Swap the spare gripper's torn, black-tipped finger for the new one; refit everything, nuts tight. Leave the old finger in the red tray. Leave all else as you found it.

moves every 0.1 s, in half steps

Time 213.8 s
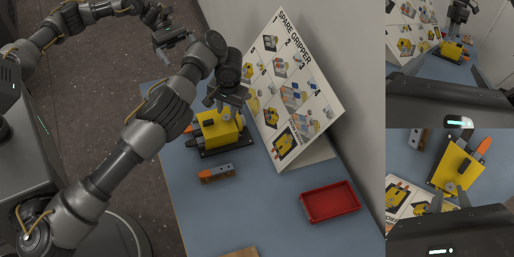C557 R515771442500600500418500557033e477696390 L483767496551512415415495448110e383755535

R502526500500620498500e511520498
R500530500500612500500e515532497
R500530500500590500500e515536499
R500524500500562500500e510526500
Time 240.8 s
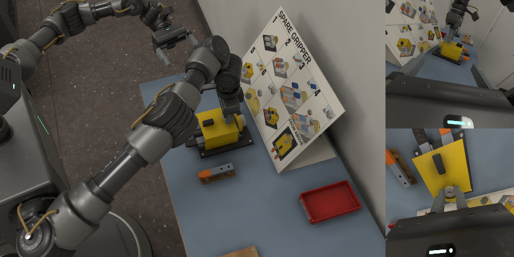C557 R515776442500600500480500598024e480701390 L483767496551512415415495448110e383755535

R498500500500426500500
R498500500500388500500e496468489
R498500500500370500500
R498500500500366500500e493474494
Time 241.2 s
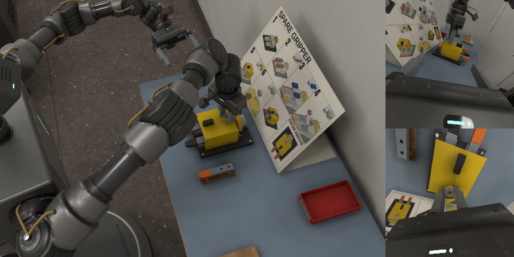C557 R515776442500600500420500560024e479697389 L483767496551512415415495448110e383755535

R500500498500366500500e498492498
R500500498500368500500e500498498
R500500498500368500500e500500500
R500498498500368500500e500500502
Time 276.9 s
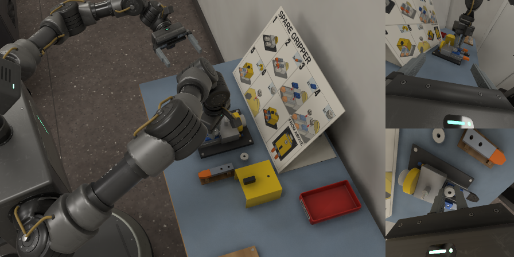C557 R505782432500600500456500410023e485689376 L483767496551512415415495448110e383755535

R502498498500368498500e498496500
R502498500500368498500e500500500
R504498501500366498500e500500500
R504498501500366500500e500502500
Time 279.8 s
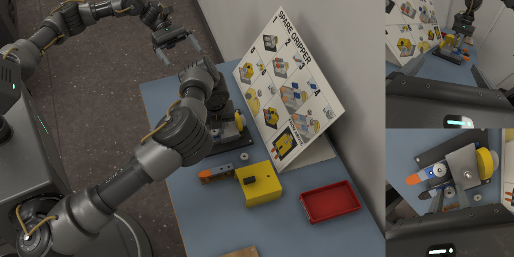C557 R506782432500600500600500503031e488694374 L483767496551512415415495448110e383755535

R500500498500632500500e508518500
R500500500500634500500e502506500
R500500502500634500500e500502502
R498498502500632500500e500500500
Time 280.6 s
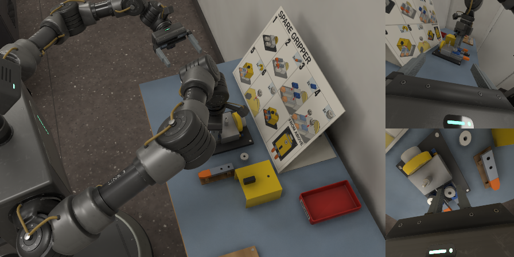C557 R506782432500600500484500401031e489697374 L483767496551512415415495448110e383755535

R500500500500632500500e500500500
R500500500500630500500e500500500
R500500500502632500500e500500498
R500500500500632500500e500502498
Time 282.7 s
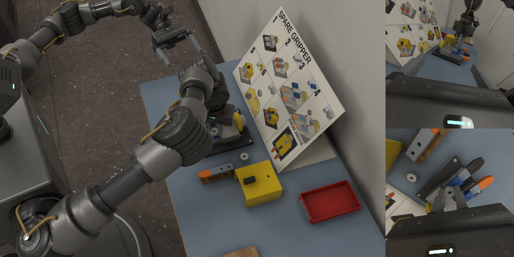C557 R505782432500600501401499510023e487693374 L483767496551512415415495448110e383755535

R500500498498366498500
R500500498500368498500
R502500498500366498500e491486504
R502500498500368498500e495494503
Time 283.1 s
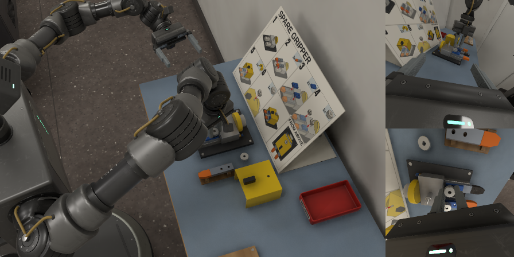C557 R505782432499600500429500430023e485689375 L483767496551512415415495448110e383755535

R502500498500368498500e498498502
R502500498500366498500e500500500
R502500500500366498500e500500500
R502500500500368498500e498498500
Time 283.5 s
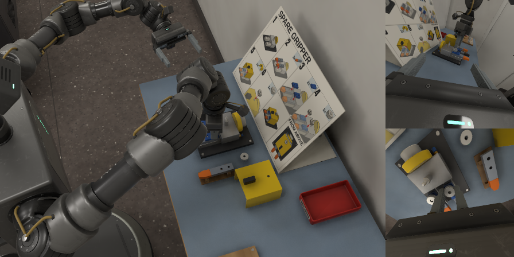C557 R505782432499600500509500400023e485689376 L483767496551512415415495448110e383755535

R504500501502368498500e498496500
R504500501502366498500e502500498
R502500500502366498500e502500498
R502500500502368500500e503502497
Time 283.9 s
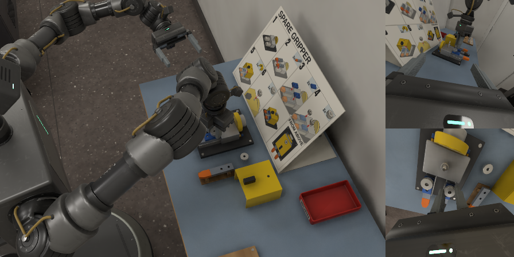C557 R505782432500600500582500443023e484689376 L483767496551512415415495448110e383755535

R502500502502366500500e500500498
R502500502500366500500e500500498
R502500502502368500500e502502498
R502500502500368500500e500500498
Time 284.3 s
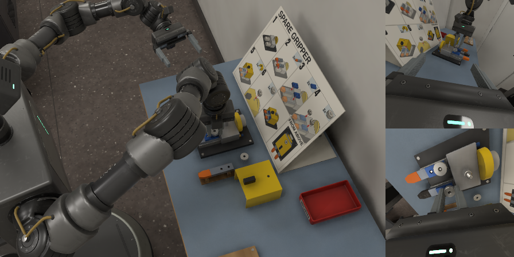C557 R505782432500600500596500527023e484689376 L483767496551512415415495448110e383755535

R500500502500368500500e500500498
R500500502500366500500e500500500
R500500500500394500500
R500500500500438500500
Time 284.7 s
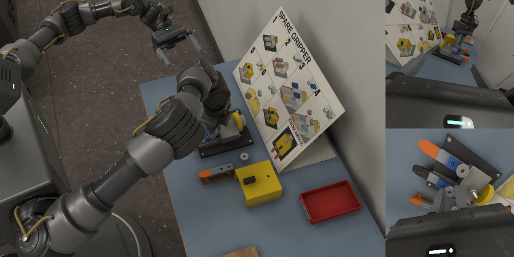C557 R506782432500600500545500589023e484689376 L483767496551512415415495448110e383755535

hold
hold
hold
R500494500
R500488500
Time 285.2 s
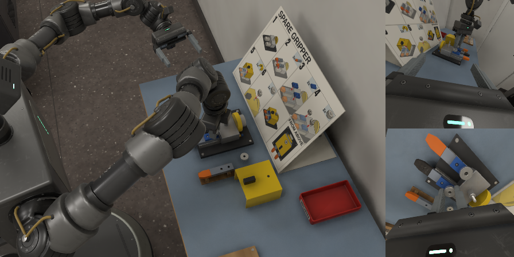C557 R506782432500600500537500593023e484688376 L483767496551512415415495448110e383755535

R500478500
R498472500500502500500
R491456494500516500500
R483446484500534500500
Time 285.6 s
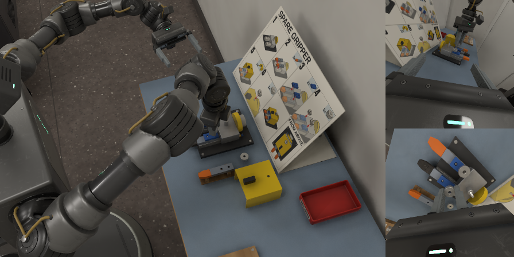C557 R505777432500600500539500592023e482685375 L483767496551512415415495448110e383755535

R466448468500568500500
R448462454500596500500
R440478446500616502500
R438492446500622502500
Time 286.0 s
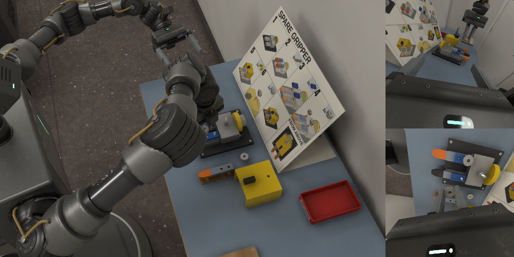C557 R497769424500600500583499556023e485680365 L483767496551512415415495448110e383755535

R438508446500622502500
R440526448500618500500
R450560457500598500500e533544472
R464596470500572502500e534564495
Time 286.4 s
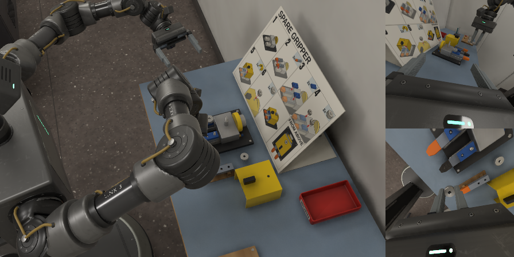C557 R486773415501600500599499485023e492686356 L483767496551512415415495448110e383755535

R481614486500540502500
R493608494
R498578500
R498548500500500500515
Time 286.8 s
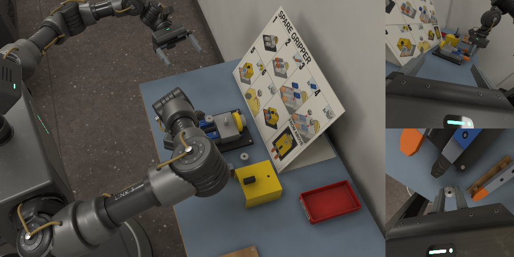C557 R483793413500600500595500468023e497699358 L484767496551512415415495448110e383755535

R500522500500500498511
hold
hold
R500500500
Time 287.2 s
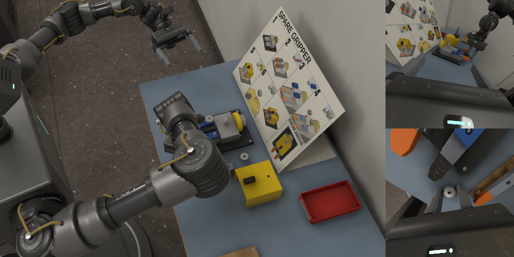C557 R483796413500600500595500467034e497701359 L483767496551512415415495448110e383755535

hold
hold
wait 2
R500472500
R502444502504502501500
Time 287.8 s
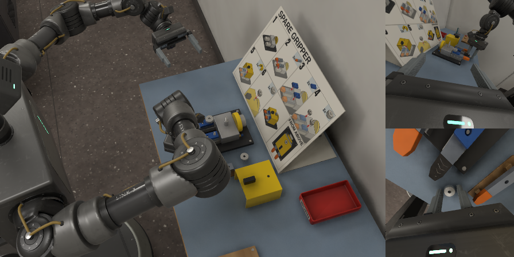C557 R483793413500600500595500468034e497700359 L483767496551512415415495448110e383755535

R513418515518520494500
R528416531532540486500
R540436543542556476500e496466462
R549462549546564469500e497482487
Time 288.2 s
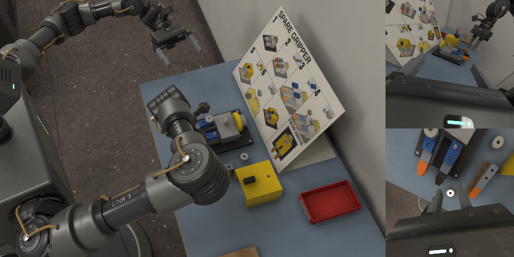C557 R489779419514597519583499444034e496692351 L483767495551512415415495448110e383755535

R552480552545566461500
R555486551542568456500
R552490546537566451500e450474608
R551492540531564449500e412452645
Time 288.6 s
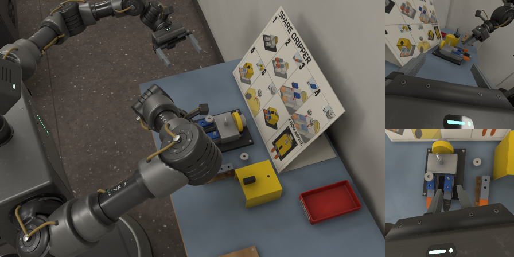C557 R499777428551581529549500413034e492690361 L484767495551512415415495448110e383755535

R542492532522552456500e397452646
R532492521513540466500e407470619
R518494510507522479500e442488571
Re472498533
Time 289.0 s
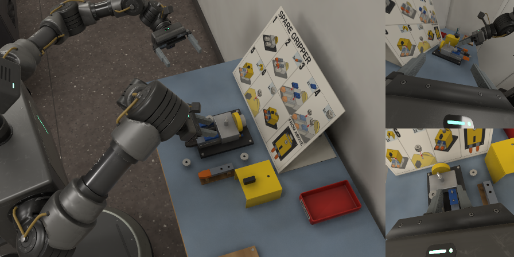C557 R504776432572566521528500404034e476684383 L483767496551512415415495448110e383755535

R503498497500502498500
R500500498
hold
hold
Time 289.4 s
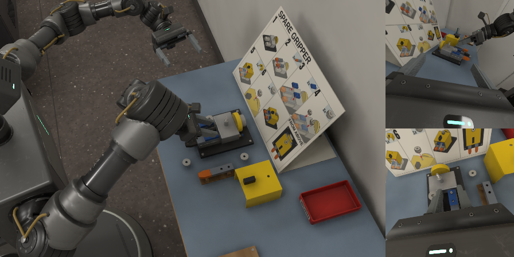C557 R505776432572566521528500404034e475684384 L483767496551512415415495448110e383755535

R498518500
R498536498
R498544500
R500538500
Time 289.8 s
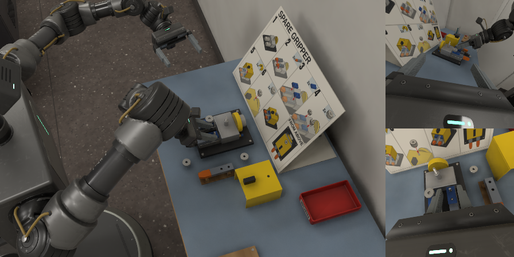C557 R504782432572566521528500404034e476688386 L483767496551512415415495448110e383755535

R500522500
hold
hold
R498498500500500500465
hold
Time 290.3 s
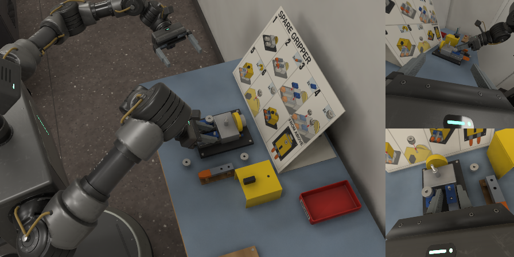C557 R504784432572566521528500404033e476690388 L483767496551512415415495448110e383755535

R500500500
hold
hold
hold
R500492500
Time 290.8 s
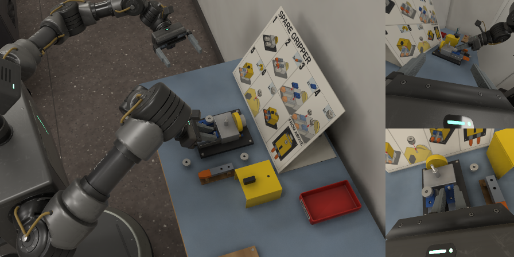C557 R504784432572566521528500404020e476690388 L483767496551512415415495448110e383755535

R500482500
R500468500
R500458500
R501440496
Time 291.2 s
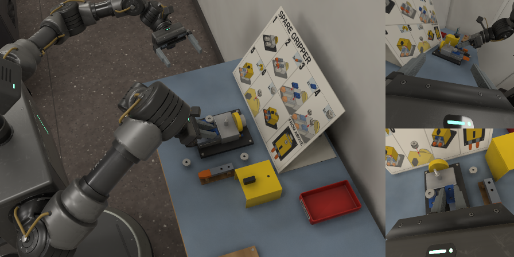C557 R504779432572566521528500404020e476686386 L483767496551512415415495448110e383755535

R503428484e490442461
R514430446e502436433
R525440403e519440402
R532464370e535458383
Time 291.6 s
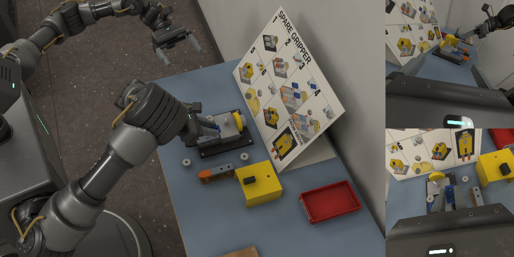C557 R506766423572566521528500404020e476675373 L483767496551512415415495448110e383755535

R536486359e542476378
R537508357e548498379
R535526364e549518386
R524568399
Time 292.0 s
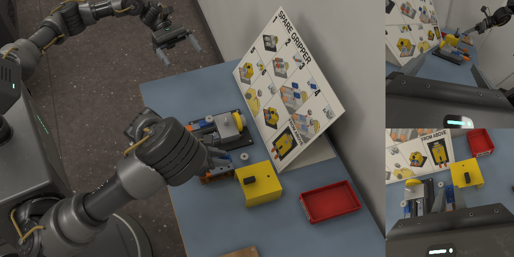C557 R513766396572566521528500404020e485673350 L483767496551512415415495448110e383755535

R515606438
R507628475
R503618495
R498586502e522578550
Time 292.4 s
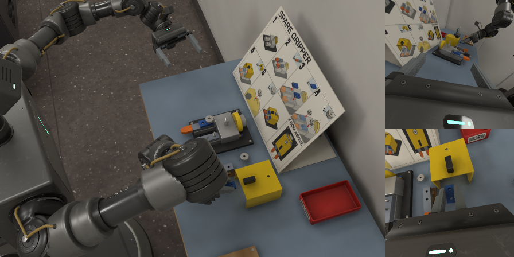C557 R516787389572567521528500404020e495692353 L484767496551512415415495448110e383755535

R497554497500500498515e511548535
R498524498500500500513
R498510500500500500500
hold
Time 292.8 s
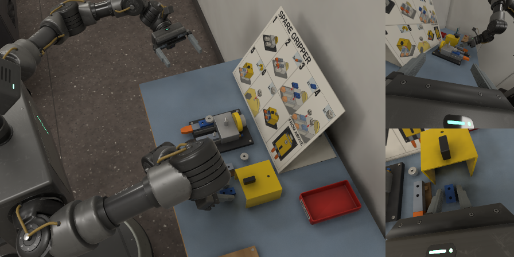C557 R515795388572566521528500404033e497698357 L483767496551512415415495448110e383755535

hold
R500498500
hold
hold
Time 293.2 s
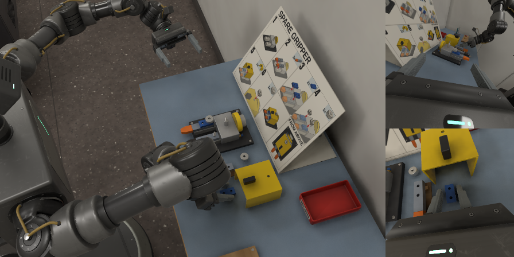C557 R515795388572566521528500404033e497698358 L483767496551512415415495448110e383755535

hold
R500478500
R500452502
R493424515
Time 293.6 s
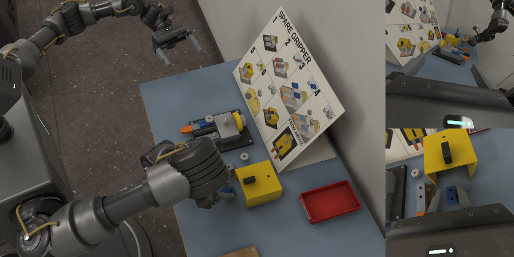C557 R515791389572566521528500404033e496694356 L483767496551512415415495448110e383755535

R485412534
R471428567e448428544
R459456596500500502500e441452584
R451484614e438476609
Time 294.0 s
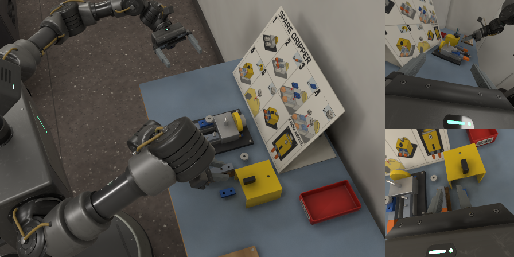C557 R511777399572566521528500404033e487682362 L483767495551512415415495448110e383755535

R450494618e424480615
R451500616e424490608
R453498606e434498588
R461500588500498502500e456508562
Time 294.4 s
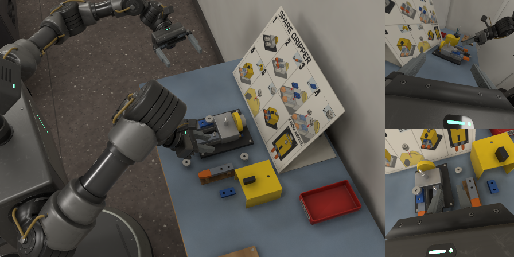C557 R501777422572567521528500404033e473680383 L483767496551512415415495448110e383755535

R474500562
R487500532
R496500511
hold
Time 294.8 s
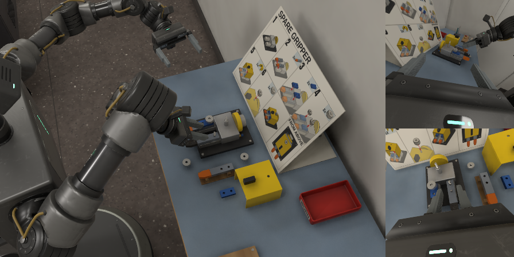C557 R497777430571567521528500404033e469681388 L483767496551512415415495448110e383755535

hold
R500522500
R498546500
R498556500
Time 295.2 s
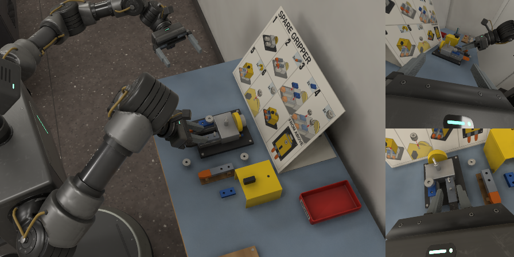C557 R497782430571567521528500404033e470684390 L483767496551512415415495448110e383755535

R500544500
R500526498
hold
hold
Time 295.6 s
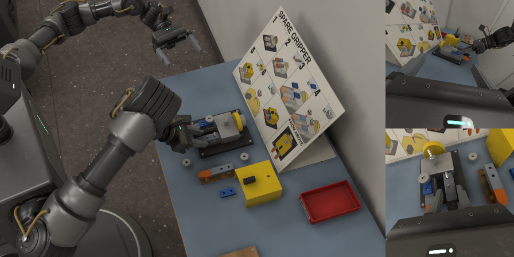C557 R497787430571567521528500404033e471689393 L483767496551512415415495448110e383755535

R500500500500500500466
hold
R500500500
hold
hold
